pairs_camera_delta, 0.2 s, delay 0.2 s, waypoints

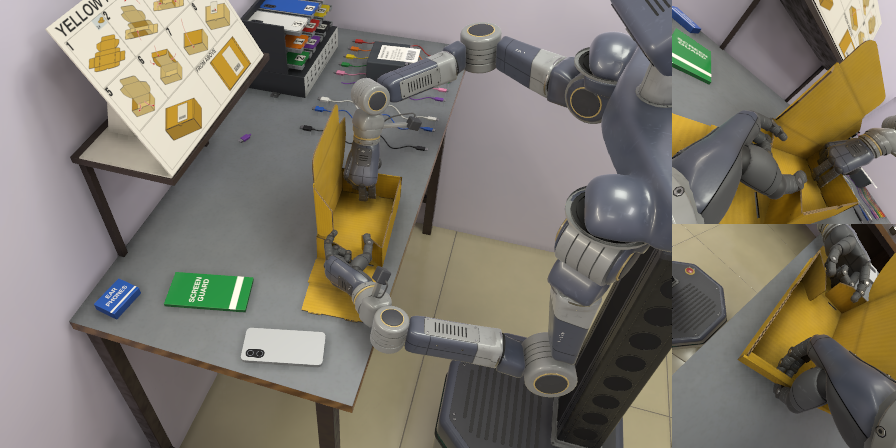R 84 -84 1431, 10 42 90, -22 89 -39, 8, tips 15 36 123, 23 59 124, 5 59 125, -10 44 55, -22 42 51. L 31 32 1270, 21 -65 73, 98 15 -14, 35, tips 24 -15 124, 19 -84 127, 6 -45 64, -10 -43 56, -22 -42 51. Base. Camera 1005, -2 -69 -73

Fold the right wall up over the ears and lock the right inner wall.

R: position x=-1 y=+7 z=+8 rotation rx=-1.8 ry=-0.5 rz=+0.5 grip=-8 thumb thumb_x=+3 thumb_y=+31 thumb_z=-15 index index_x=-1 index_y=-11 index_z=-4 middle middle_x=+0 middle_y=-14 middle_z=-9 ring ring_x=+0 ring_y=-1 ring_z=+0 little little_x=+1 little_y=-1 little_z=+1 | L: position x=+0 y=+5 z=+7 rotation rx=-0.4 ry=+0.7 rz=-0.5 grip=+1 thumb thumb_x=-8 thumb_y=+2 thumb_z=+0 index index_x=-4 index_y=+1 index_z=+0 middle middle_x=+0 middle_y=+0 middle_z=+0 ring ring_x=+0 ring_y=+0 ring_z=+1 little little_x=+1 little_y=+0 little_z=+0 | base forward=+1 left=+0 turn_left=+0.0
